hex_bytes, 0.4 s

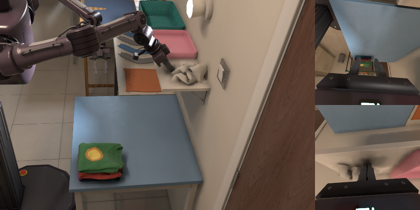R 133 787 1230, 64 77 9, -15 0 99, 2. L -207 994 1462, 14 74 -65, 98 -4 17, 40. Base. Camera 1203, 6 63 77, 100 -9 0

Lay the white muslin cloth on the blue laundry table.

7928376207F080479BF95800800801800800800A3C8008007FD
